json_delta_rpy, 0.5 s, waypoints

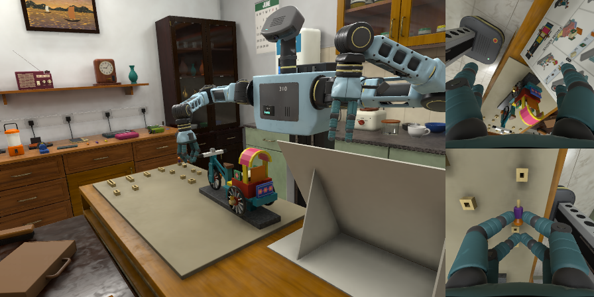R 329 -337 63, -3 12 -99, -100 -1 3, 7, tips 19 -13 131, 19 10 131, -19 7 130, -19 -5 130. L 299 369 262, 4 -8 -100, 87 49 0, 112, tips 19 66 131, 19 -66 131, -19 -66 131, -19 66 131. Base. Camera 976 752 404, -59 -77 -23, -78 62 -6

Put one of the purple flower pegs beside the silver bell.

{"right": {"position": {"x": 38.5, "y": 97.1, "z": 60.0}, "rotation": {"roll": 26.5, "pitch": 10.9, "yaw": 17.5}, "grip": 0.00, "thumb": {"thumb_x": 0.0, "thumb_y": 7.0, "thumb_z": -3.3}, "index": {"index_x": 0.0, "index_y": -10.3, "index_z": -4.2}, "middle": {"middle_x": 0.0, "middle_y": -8.1, "middle_z": -3.9}, "ring": {"ring_x": 0.0, "ring_y": 9.2, "ring_z": -4.9}}, "left": {"position": {"x": 0.3, "y": -0.6, "z": -0.5}, "rotation": {"roll": 0.0, "pitch": 0.1, "yaw": 0.2}, "index": {"index_x": 0.0, "index_y": -0.9, "index_z": 0.5}, "middle": {"middle_x": 0.0, "middle_y": 0.1, "middle_z": -0.2}, "ring": {"ring_x": 0.0, "ring_y": 0.4, "ring_z": 0.4}}, "base": {"forward": 0.0, "left": -0.1, "turn_left": 0.0}}
